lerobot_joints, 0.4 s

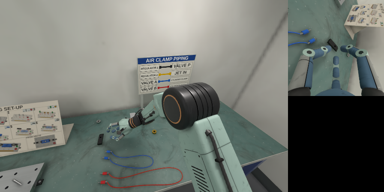R joints -9 32 102 -96 -50 106, 524 283 973, 19 82 -54, 91 6 42, 29, tips 0 -23 147, 19 11 147, -19 11 146. Torso joints 260. Base. Head -13 33. Camera 60 190 1528, 81 -19 -55, -23 -97 0
{"j1.pos": -8.9, "j2.pos": 32.2, "j3.pos": 102.3, "j4.pos": -96.2, "j5.pos": -50.4, "j6.pos": 105.8, "grip.pos": 20, "thumb_x.pos": 0.0, "thumb_y.pos": -22.7, "thumb_z.pos": 146.5, "index_x.pos": 19.4, "index_y.pos": 10.9, "index_z.pos": 146.9, "middle_x.pos": -19.2, "middle_y.pos": 11.4, "middle_z.pos": 146.5, "t1.pos": 259.8, "forward.pos": 0.0, "left.pos": 0.0, "turn_left.pos": 0.0, "pan.pos": -13.3, "tilt.pos": 33.5}

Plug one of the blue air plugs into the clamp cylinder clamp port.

{"j1.pos": -9.5, "j2.pos": 34.2, "j3.pos": 110.9, "j4.pos": -84.1, "j5.pos": -48.5, "j6.pos": 91.7, "grip.pos": 21, "thumb_x.pos": 0.0, "thumb_y.pos": -23.2, "thumb_z.pos": 146.5, "index_x.pos": 19.7, "index_y.pos": 11.0, "index_z.pos": 147.0, "middle_x.pos": -19.6, "middle_y.pos": 10.9, "middle_z.pos": 146.1, "t1.pos": 259.8, "forward.pos": -0.1, "left.pos": 0.2, "turn_left.pos": 0.0, "pan.pos": -13.4, "tilt.pos": 33.5}
